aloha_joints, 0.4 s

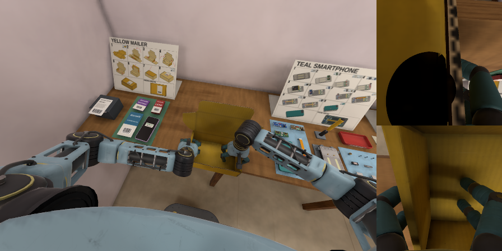R joints 44 38 -71 105 52 -89 -29, 409 -132 16, 0 -4 -100, -1 100 -4, 59, tips 18 -38 131, 19 37 131, -19 36 131, -19 -37 131. L joints 42 33 -92 115 -3 -84 3, 432 76 28, 69 3 -72, -3 100 1, 1, tips 19 5 128, 19 -12 126, -19 -14 128, -19 4 128. Torso joints 743. Base. Head 12 55. Camera 129 24 629, 56 11 -82, 21 -98 1
[0.736, 0.574, -1.606, 2.011, -0.056, -1.470, 0.051, 0.01, 0.019, 0.005, 0.128, 0.019, -0.012, 0.126, -0.019, -0.014, 0.128, -0.019, 0.004, 0.128, 0.763, 0.666, -1.236, 1.829, 0.905, -1.554, -0.510, 0.52, 0.018, -0.038, 0.131, 0.019, 0.037, 0.131, -0.019, 0.036, 0.131, -0.019, -0.037, 0.131, 0.743, 0.000, 0.000, 0.000, 0.209, 0.959]

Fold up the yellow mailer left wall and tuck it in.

[0.737, 0.564, -1.604, 2.011, -0.052, -1.475, 0.049, 0.00, 0.018, -0.015, 0.116, 0.019, 0.008, 0.116, -0.019, 0.016, 0.110, -0.019, -0.028, 0.102, 0.759, 0.649, -1.256, 1.808, 0.873, -1.556, -0.493, 0.68, 0.018, -0.038, 0.131, 0.019, 0.055, 0.131, -0.019, 0.032, 0.131, -0.019, -0.038, 0.131, 0.742, 0.000, 0.000, 0.000, 0.208, 0.959]
